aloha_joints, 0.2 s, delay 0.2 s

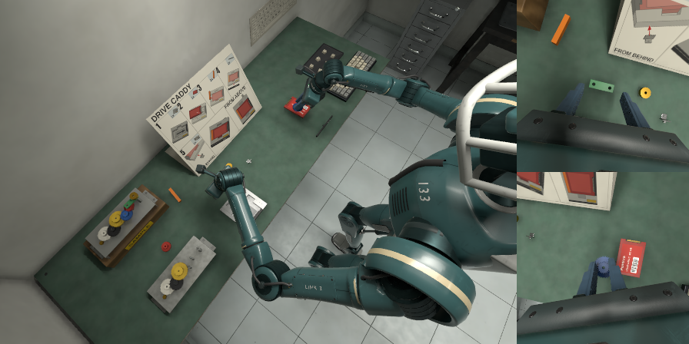R joints 44 36 -41 96 -132 83 13, 562 -205 130, 40 16 -90, 40 -92 1, 21. L joints 48 30 -50 77 -144 72 36, 621 231 59, 46 2 -89, 5 -100 0, 66. Torso joints 434. Base. Camera 267 402 961, 26 -31 -91, -79 -62 -2
[0.832, 0.525, -0.865, 1.336, -2.514, 1.261, 0.634, 0.60, 0.774, 0.635, -0.709, 1.673, -2.303, 1.457, 0.235, 0.19, 0.434, 0.000, 0.000, 0.000]

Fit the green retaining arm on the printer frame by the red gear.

[0.831, 0.479, -0.879, 1.194, -2.505, 1.154, 0.564, 0.58, 0.774, 0.636, -0.709, 1.674, -2.303, 1.457, 0.235, 0.09, 0.434, 0.000, 0.000, 0.000]
